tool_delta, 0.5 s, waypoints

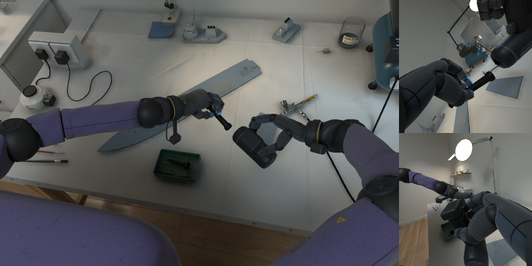R 67 678 418, -77 61 -19, -43 -28 86, 35, tips 17 15 106, 26 66 107, 7 66 107. L -39 738 563, 42 86 28, -78 50 -38, 6, tips 17 -28 105, 26 -50 106, 7 -50 106. Camera 896, -9 83 55, 99 11 0

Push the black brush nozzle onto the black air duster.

R500500499500500500485t504538485i500474490m500486496 L507495502496512484494t502478491i500514492m500508496
